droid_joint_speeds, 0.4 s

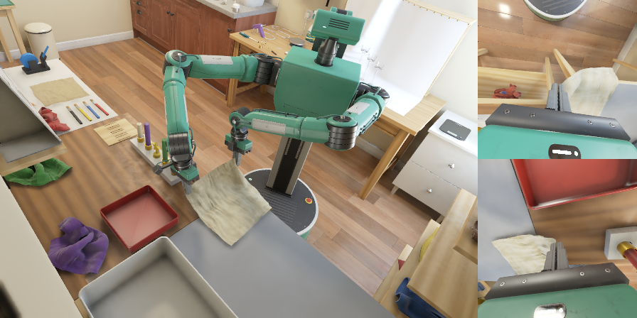R joints 101 47 -114 83 -72 68 -124, 671 -311 882, 2 19 -98, -43 -89 -18, 2. L joints 98 -14 -104 88 91 -82 -104, 443 -202 881, 15 11 -98, 41 89 17, 2. Torso joints 580. Base. Camera 1327 8 1727, -72 -17 -67, -35 93 14

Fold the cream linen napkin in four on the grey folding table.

[0.00, -0.01, 0.00, -0.01, 0.00, 0.00, 0.00, 1.00, 0.00, 0.01, 0.00, 0.01, 0.00, 0.00, 0.00, 1.00, 0.000, 0.000, 0.000, 0.000]
